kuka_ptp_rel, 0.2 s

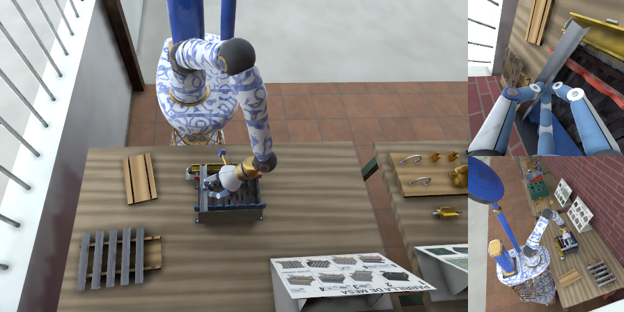R joints -34 46 -2 105 -45 63 -22, 460 62 132, 7 -73 -68, 6 68 -73, 0, tips 0 -9 146, 5 3 146, -5 3 146. Torso joints 561. Base. Camera 868 75 1114, -48 8 -87, 6 100 6

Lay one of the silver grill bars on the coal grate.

PTP_REL {A1 -0.05, A2 0.38, A3 0.01, A4 -0.17, A5 -0.01, A6 -0.10, A7 0.16}
GRIP(16.3)
SET_thumb({thumb_x 0.0, thumb_y -5.0, thumb_z 4.2})
SET_index({index_x 6.1, index_y 2.5, index_z 7.0})
SET_middle({middle_x -5.2, middle_y 2.4, middle_z 6.9})
